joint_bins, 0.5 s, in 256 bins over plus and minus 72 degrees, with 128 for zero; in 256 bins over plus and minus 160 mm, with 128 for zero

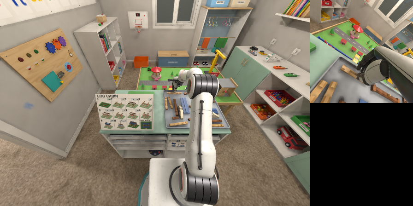R joints 6 47 75 3 25 -20, 845 -50 67, 0 0 -100, 100 -1 0, 8, tips 21 52 177, 34 81 178, 9 81 178, -14 58 94, -30 56 85. Torso joints 509. Base. Head 0 48. Camera 21 156 774, 67 0 -74, 0 -100 0

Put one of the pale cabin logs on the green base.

128 127 136 135 120 125 15 128 128 128 128 128 128 128 128 128 128 128 128 128 128 128 128 128 128 128 128 128
